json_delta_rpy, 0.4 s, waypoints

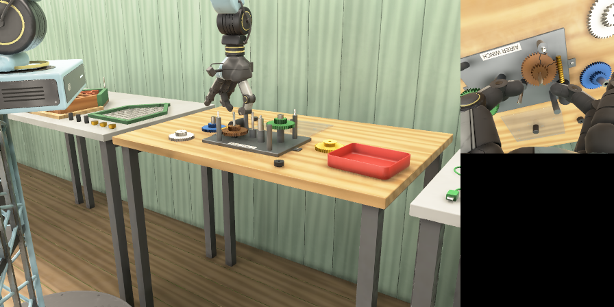R 617 229 97, -1 3 -100, -39 92 3, 44, tips 0 -35 158, 30 125 157, 0 32 160, -30 122 159. Base. Camera 354 -1092 387, 17 94 -30, 98 -19 -3

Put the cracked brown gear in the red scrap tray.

{"arm": {"position": {"x": -6.7, "y": 6.6, "z": -54.8}, "rotation": {"roll": 0.1, "pitch": 0.4, "yaw": 4.3}, "thumb": {"thumb_x": 0.0, "thumb_y": -0.7, "thumb_z": -0.2}, "index": {"index_x": 0.0, "index_y": -0.1, "index_z": 0.1}, "middle": {"middle_x": 0.0, "middle_y": 0.1, "middle_z": -0.1}, "ring": {"ring_x": 0.0, "ring_y": 3.0, "ring_z": -2.9}}, "base": {"forward": 0.1, "left": 0.0, "turn_left": 0.0}}
